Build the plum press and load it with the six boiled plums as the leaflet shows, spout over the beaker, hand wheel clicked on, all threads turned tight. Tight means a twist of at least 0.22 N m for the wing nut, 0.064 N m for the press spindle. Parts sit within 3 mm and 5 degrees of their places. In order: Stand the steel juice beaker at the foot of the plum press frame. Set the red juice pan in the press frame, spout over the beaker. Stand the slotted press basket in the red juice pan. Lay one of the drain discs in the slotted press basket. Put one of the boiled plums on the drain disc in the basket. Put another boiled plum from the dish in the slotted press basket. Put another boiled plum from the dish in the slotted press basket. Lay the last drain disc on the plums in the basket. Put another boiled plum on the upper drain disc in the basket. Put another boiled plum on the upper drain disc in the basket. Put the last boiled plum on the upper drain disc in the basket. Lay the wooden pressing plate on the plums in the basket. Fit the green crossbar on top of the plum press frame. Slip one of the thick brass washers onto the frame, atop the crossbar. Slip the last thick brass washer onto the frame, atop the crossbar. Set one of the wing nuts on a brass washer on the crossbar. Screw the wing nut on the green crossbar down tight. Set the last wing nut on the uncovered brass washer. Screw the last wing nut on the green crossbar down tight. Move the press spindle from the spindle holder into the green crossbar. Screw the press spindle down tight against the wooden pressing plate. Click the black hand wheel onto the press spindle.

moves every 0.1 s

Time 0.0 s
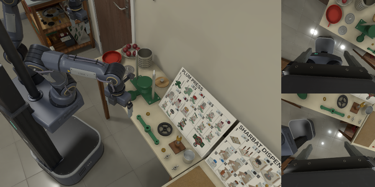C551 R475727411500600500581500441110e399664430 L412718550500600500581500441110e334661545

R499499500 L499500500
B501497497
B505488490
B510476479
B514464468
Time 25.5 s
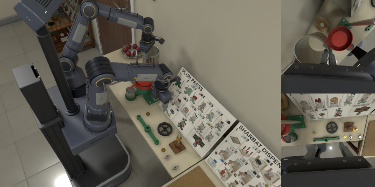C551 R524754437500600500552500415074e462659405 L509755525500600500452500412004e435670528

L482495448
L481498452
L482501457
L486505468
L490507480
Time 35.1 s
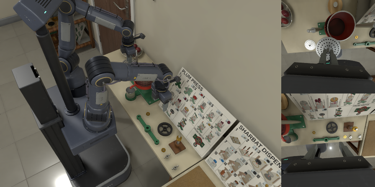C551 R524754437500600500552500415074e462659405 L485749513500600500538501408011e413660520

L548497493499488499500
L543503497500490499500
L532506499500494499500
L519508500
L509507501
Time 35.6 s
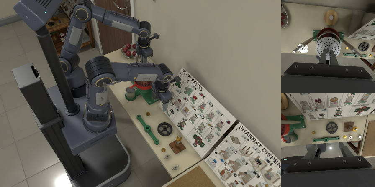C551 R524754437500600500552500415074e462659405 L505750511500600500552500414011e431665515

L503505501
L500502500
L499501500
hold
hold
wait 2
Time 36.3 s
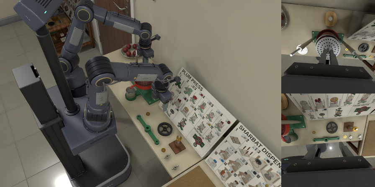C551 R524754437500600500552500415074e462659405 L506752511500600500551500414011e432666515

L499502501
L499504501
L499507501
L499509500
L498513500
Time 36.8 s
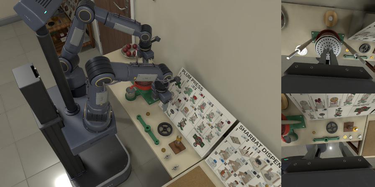C551 R524754437500600500552500415074e462659405 L506756511500600500551500414011e433667515

L498516500
L499522501
L499527501
L499531500
L499531500
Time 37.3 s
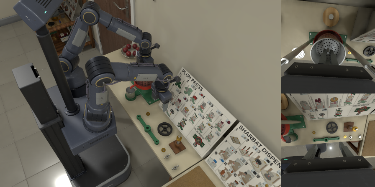C551 R524754437500600500552500415074e462659405 L506769511500600500551500414011e438669515

L499531500
L499529500
L498523500
L498515500
L499509500
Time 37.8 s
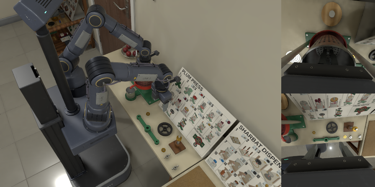C551 R524754437500600500552500415074e462659405 L506781511500600500551500414011e444673515

L499505500
hold
L499500501500499500500
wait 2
L499501500500500500538
hold
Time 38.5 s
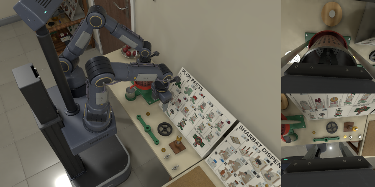C551 R524754437500600500552500415074e462659405 L506782511500600500552500415011e445674515

hold
hold
hold
L498499501
hold
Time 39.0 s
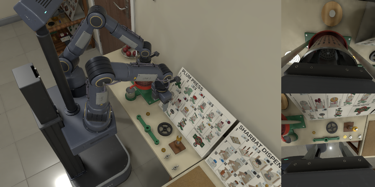C551 R524754437500600500552500415074e462659405 L506783511500600500552500415049e445674515

hold
L499497500
L499488500
L499478500
L499469500
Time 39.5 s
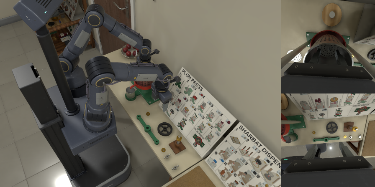C551 R524754437500600500552500415074e462659405 L506777511500600500552500415049e443672515

L499463500
L499461500
L499461501
L499460506500501500500
L500463512
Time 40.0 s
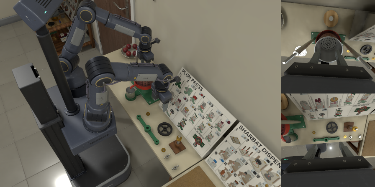C551 R524754437500600500552500415074e462659405 L506757513500600500551500414049e434667516

L501474521500504500500
L502488529500507500500
L501501540500510500500e503504514
L499509549501512500500
L496514553501513500500
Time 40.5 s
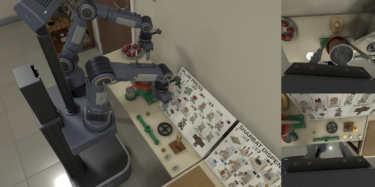C551 R524754437500600500552500415074e462659405 L507754531500600500537500407049e433668522

L494516554500513500500
L490518552500514500500
L487520551500514500500
L483522548500514500500
L480524547501513499500
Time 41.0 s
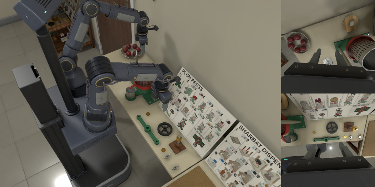C551 R524754437500600500552500415074e462659405 L501765558500600499513499401049e434672535

L476526546501514499500
L475525542500514500500
L473526541500513500500
L472528540501513500500
L472530540501514500500
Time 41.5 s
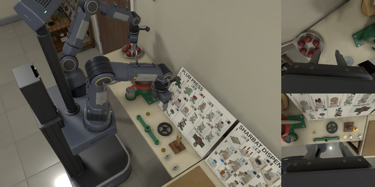C551 R524754437500600500552500415074e462659405 L488779580500600500489500401049e430677548

L473531538500514500500
L476531534500513500500
L480530528501511500500
L487525517501508500500
L493517509500505499500
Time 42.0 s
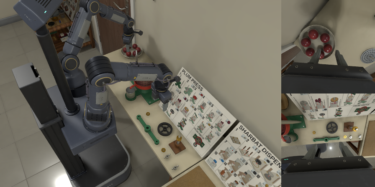C551 R524754437500600500552500415074e462659405 L478794594500600500470500405049e429685559

L497510503500503499500
L498505501
L499502499501501500500
hold
hold
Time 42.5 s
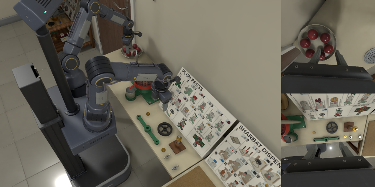C551 R524754437500600500552500415074e462659405 L478797595500600500468500405049e429687560

hold
L500507499
L500514499
L499519499
L499518500
L499514499
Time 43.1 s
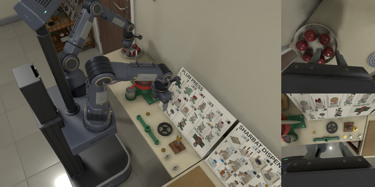C551 R524754437500600500552500415074e462659405 L478804594500600500468500405049e431690562

L499508500
L499503499
hold
hold
hold
L500499500500500500497
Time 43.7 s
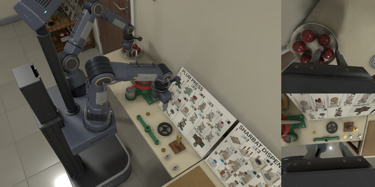C551 R524754437500600500552500415074e462659405 L478806594500600500468500405049e432691563

L500499500500500500496
hold
L499499499
L499499499500500500497
hold
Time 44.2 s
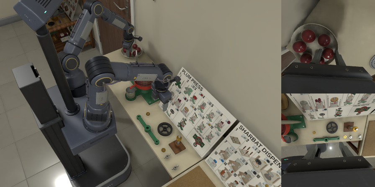C551 R524754437500600500552500415074e462659405 L478806594500600500468500405042e432691563

L499499500500500500497
hold
L499500500500500500497
hold
L499494499
L499483499
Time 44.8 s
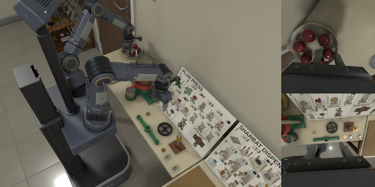C551 R524754437500600500552500415074e462659405 L478805594500600500468500405038e432691563

L502470495
L507460489500501500500
L513456480500503500500
L519457471500503500500
L524462464500503500500
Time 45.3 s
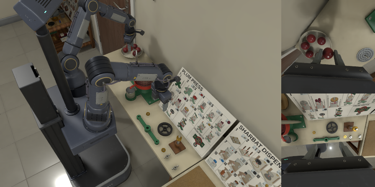C551 R524754437500600500552500415074e462659405 L483787587500600500465500406037e428681555

L526466461500503500500
L527468459500503500500
L526470458500502500500
L525470458500502500500
L524470457499503500500
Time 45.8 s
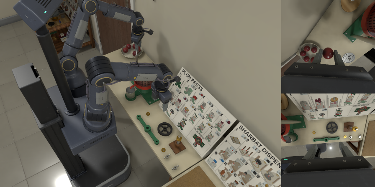C551 R524754437500600500552500415074e462659405 L496770566500600501461501408037e430675545

L523470456499503500500
L521471455500503500500
L517473454500503500500
L512475449500503500500
L503479447500502500500
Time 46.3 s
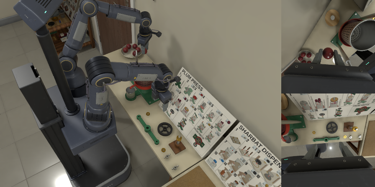C551 R524754437500600500552500415074e462659405 L507756543500600500456500410037e433672535

L495484446500503500500
L489489448
L486495452499502500500
L487499461499502500500
L490504474
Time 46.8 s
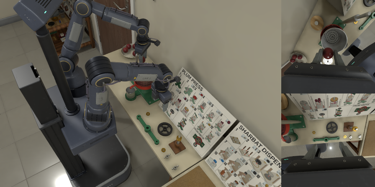C551 R524754437500600500552500415074e462659405 L502752518500600500452500412037e429667527

L494505485e500498492
L497505494
L499503498
hold
hold
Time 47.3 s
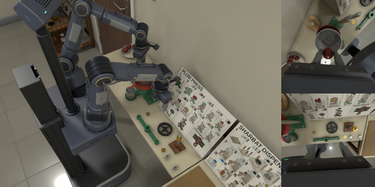C551 R524754437500600500552500415074e462659405 L501754514500600500452500412037e429666525

hold
hold
L498503501
L498509501
L498515501
L499520501
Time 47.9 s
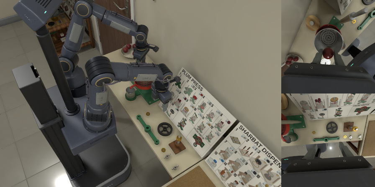C551 R524754437500600500552500415074e462659405 L501758514500600500452500412037e430667525

L499525500
L499528500
L499530500
L499530500
L498529500
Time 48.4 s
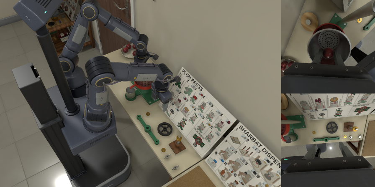C551 R524754437500600500552500415074e462659405 L501774514500600500452500412037e436670525

L498524500
L499518500
L499513500
L499508500
L499504500
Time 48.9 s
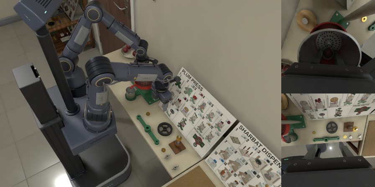C551 R524754437500600500552500415074e462659405 L501781514500600500452500412037e441673525

L499502500
hold
hold
L499500500500500500506
hold
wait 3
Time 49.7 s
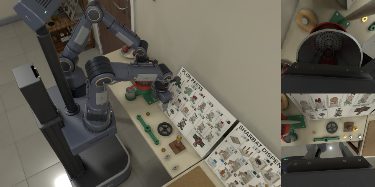C551 R524754437500600500552500415074e462659405 L501782514500600500452500412043e441674525

hold
L499497500
L499488500
L499477500
L499468500
L498462500
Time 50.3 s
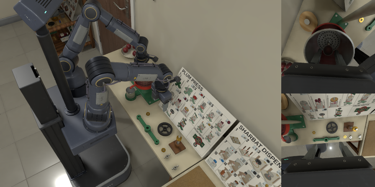C551 R524754437500600500552500415074e462659405 L501775514500600500452500412043e437671525

L499460500
L499462500
L499467501
L499472503
L502481513500499499500
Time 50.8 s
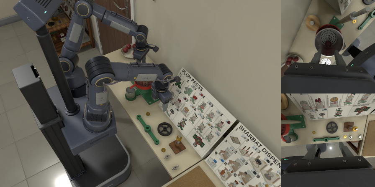C551 R524754437500600500552500415074e462659405 L501757514500600500452500412043e430667525

L506488526500497499500
L510497541500495499500
L512503551500494499500
L511508555500494499500
L509510556499494499500
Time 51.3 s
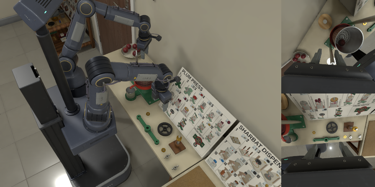C551 R524754437500600500552500415074e462659405 L506755535501600499459500409043e431670532

L504514555499494498500
L498517554500494498500
L492521553500494498500
L488523551500494499500
L485524551500493499500
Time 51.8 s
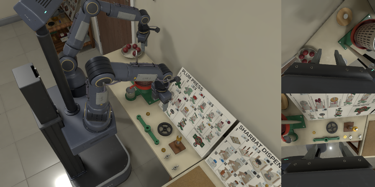C551 R524754437500600500552500415074e462659405 L506764560504600498468500405043e434676543

L484523549500494498500
L483525549500494498500
L483524548500494499500
L483524549500493499500
L482525549500494499500
